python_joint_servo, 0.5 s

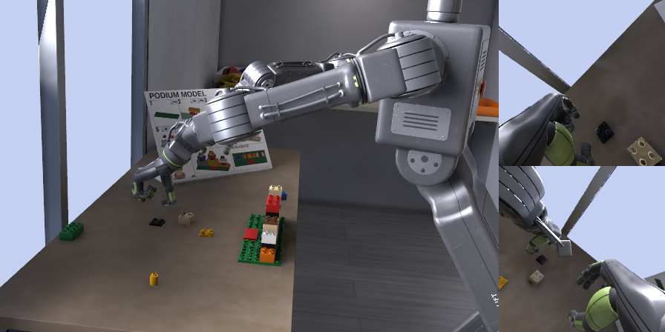R joints 72 30 -82 95 47 -64 50, 554 -54 917, 0 0 -100, 93 36 0, 44, tips 15 17 124, 24 76 125, 7 76 125, -10 40 66, -22 39 59. L joints 68 22 -94 67 39 -53 72, 627 119 796, 0 -1 -100, -100 -10 0, 28, tips 16 -17 107, 16 -77 108, 6 -43 74, -10 -41 66, -21 -39 60. Torso joints 445. Base. Camera -128 1256 1293, 39 -88 -27, -91 -42 6
right.servo_j([1.262, 0.522, -1.436, 1.656, 0.828, -1.112, 0.867])
right.gripper.move(0.044)
right.move_thumb(0.015, 0.017, 0.124)
right.move_index(0.024, 0.076, 0.125)
right.move_middle(0.007, 0.076, 0.125)
right.move_ring(-0.010, 0.040, 0.066)
right.move_little(-0.022, 0.039, 0.059)
left.servo_j([1.192, 0.385, -1.639, 1.173, 0.672, -0.925, 1.256])
left.gripper.move(0.028)
left.move_thumb(0.016, -0.017, 0.107)
left.move_index(0.016, -0.077, 0.108)
left.move_middle(0.006, -0.043, 0.074)
left.move_ring(-0.010, -0.041, 0.066)
left.move_little(-0.021, -0.039, 0.060)
torso.move(0.445)
base.move(0.000, 0.000, 0.000)

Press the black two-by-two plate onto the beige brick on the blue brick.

right.servo_j([1.332, 0.386, -1.389, 1.302, 0.977, -1.045, 0.623])
right.move_middle(0.007, 0.077, 0.125)
right.move_little(-0.021, 0.039, 0.059)
left.servo_j([1.156, 0.260, -1.651, 1.048, 0.618, -1.000, 1.423])
left.move_index(0.016, -0.077, 0.107)
torso.move(0.444)
